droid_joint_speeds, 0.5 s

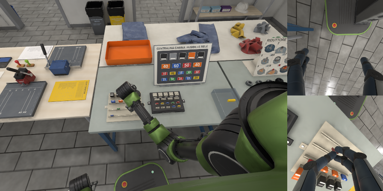R joints -19 10 99 -30 -101 -106, 513 -101 882, -6 17 -98, -46 87 18, 0, tips 0 -5 144, 12 8 146, -12 2 144. L joints 10 -38 111 -12 -108 -16, 129 254 720, 4 2 -100, -99 11 -4, 126, tips 0 75 145, 12 -74 147, -12 -74 147. Torso joints 662. Base. Head -21 56. Camera 98 -25 1655, 52 -20 -83, -35 -94 0

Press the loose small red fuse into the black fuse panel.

[0.55, -0.16, 0.20, 0.15, 0.13, -0.49, 1.00, 0.000, 0.000, 0.000, 0.000, 0.000, 0.000, 0.000, 0.000, 0.000, 0.00, 0.00, 0.00, 0.00, 0.00, 0.00, 0.00, 0.000, 0.000, 0.000, 0.000, 0.000, 0.000, 0.000, 0.000, 0.000, 0.000, 0.000, 0.000, 0.000, 0.00, 0.00]
